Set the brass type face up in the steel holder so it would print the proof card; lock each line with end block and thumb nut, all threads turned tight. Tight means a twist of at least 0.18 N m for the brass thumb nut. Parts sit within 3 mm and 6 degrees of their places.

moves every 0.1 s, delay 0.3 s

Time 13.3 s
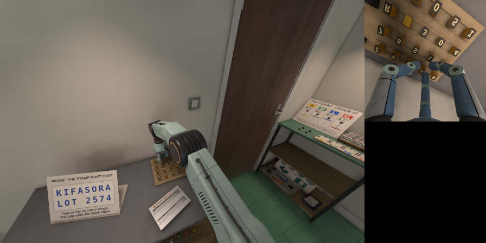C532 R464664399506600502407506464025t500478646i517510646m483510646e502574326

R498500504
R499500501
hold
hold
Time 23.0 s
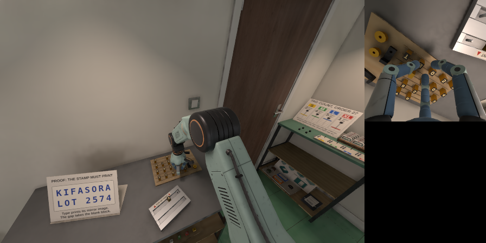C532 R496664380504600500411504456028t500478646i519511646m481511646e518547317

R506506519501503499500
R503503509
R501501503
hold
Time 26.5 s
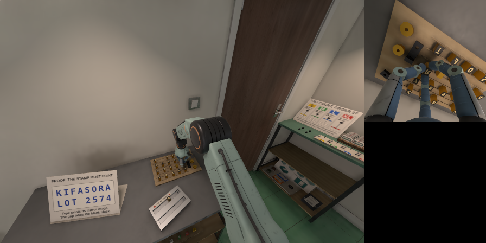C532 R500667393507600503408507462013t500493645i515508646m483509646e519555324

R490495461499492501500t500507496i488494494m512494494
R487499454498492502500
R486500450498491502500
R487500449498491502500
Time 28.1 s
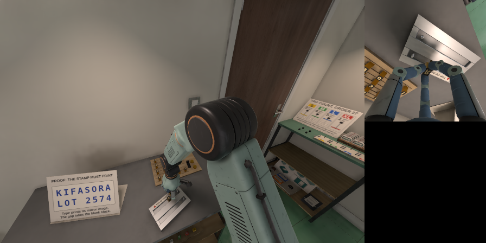C532 R485665340498600499426498433012t500493645i514508646m483509645e516531298

R499506499500499499500
R500508499
R500509500
R500509500
R500509500
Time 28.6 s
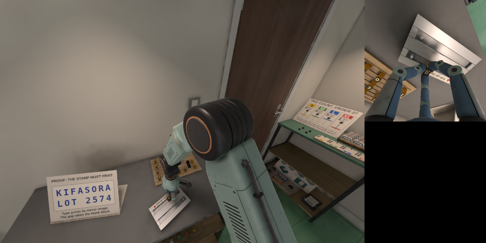C532 R485667339499600499426499433012t500493645i514508646m483509645e515533299

R500507500
R500505500
R499503499
R497501497
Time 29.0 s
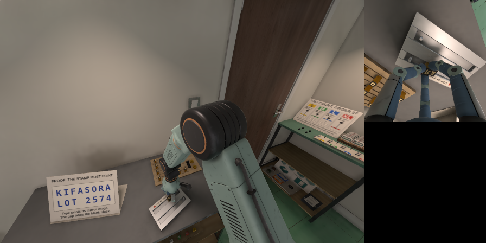C532 R485671339499600499426499433012t500493645i514508646m483509645e513535301

R494500495
R493500493
R494500494t500506497m512493494
R496500497
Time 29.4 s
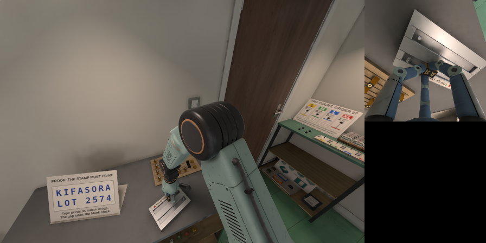C532 R484671338499600499426499433012t500493645i514508646m483509645e512535301

hold
hold
hold
R500500499500500499500t500503498i494497497m506497497
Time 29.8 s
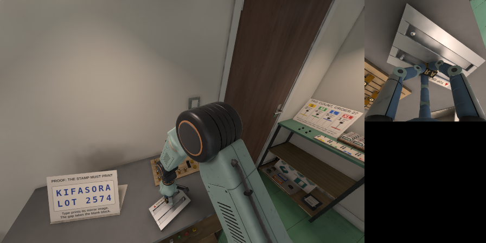C532 R482671337499600499426499433012t500493645i514508646m483508645e511535301

Rt500499500i499500500m501500500
Rt500498500i502501500m498501500
Rt500496500i503502500m497502500
Rt500488500i506504500m494504500
Rm494505501
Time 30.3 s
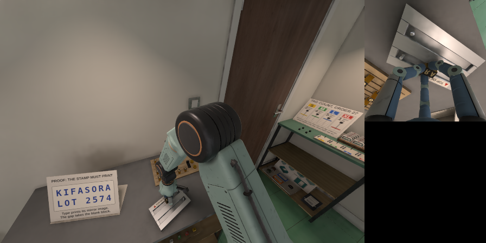C532 R482672336500600499426499433014t500491646i515508646m482508646e511535301

Rt500492501i501501501m498503501
Rm503500501
Rt500498501m505498500
Ri499500500
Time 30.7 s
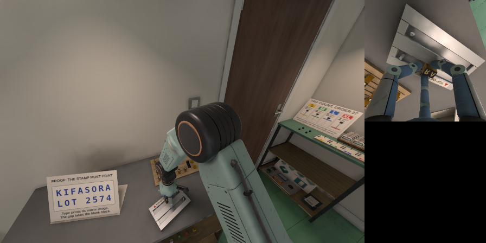C532 R482671336500600499426499433030t500480646i521511646m476512646e511535301

Rm502499500
hold
hold
R500499500
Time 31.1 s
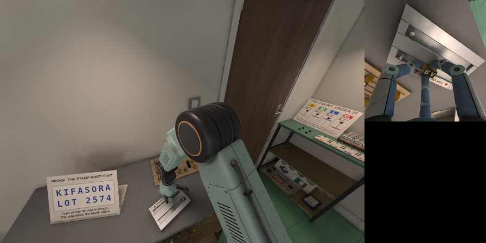C532 R482671336500600499426499433028t500478647i519511647m481511646e511535301

R500495501
R500490502
R498485508500502500500
R496483516501504500500
R493487527501506499500
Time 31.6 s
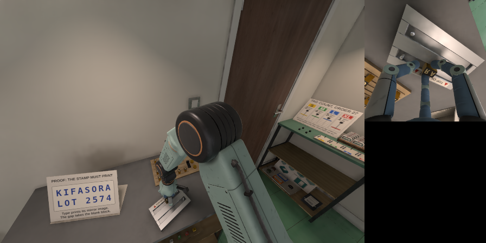C532 R482670337500600499426499433028t500478647i519511647m481511647e512534299

R490493536501508498500
R488497544501510498500
R487499548501511498500
R487502549502511498500
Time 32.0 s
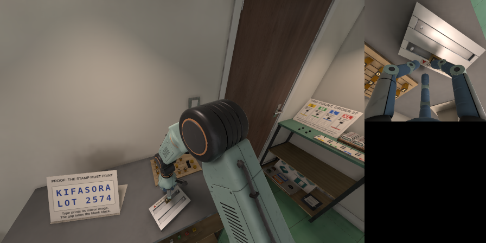C532 R480664345501600500422501438028t500478647i519511647m481511647e512535302

R487504548502511498500
R488506544502510498500
R489507539502509499500
R492507529502507499500
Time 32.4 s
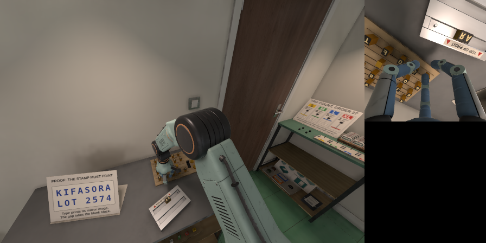C532 R474664366504600501413504451028t500478647i519511647m481511647e508546311

R495506518502505500500
R497503510501502500500
R499501504
hold
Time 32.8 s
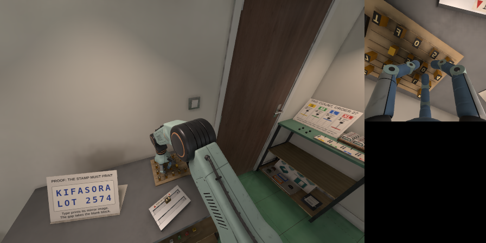C532 R470667381507600502407507463028t500478647i519511647m481511647e505557318

hold
hold
R500502499
R500505499
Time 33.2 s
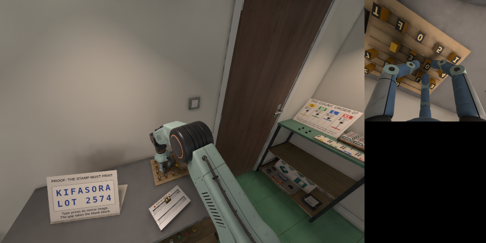C532 R470668383507600502407507463028t500478647i519511647m481511647e505558319

R500507500
R500509500
R500508500
R500506500
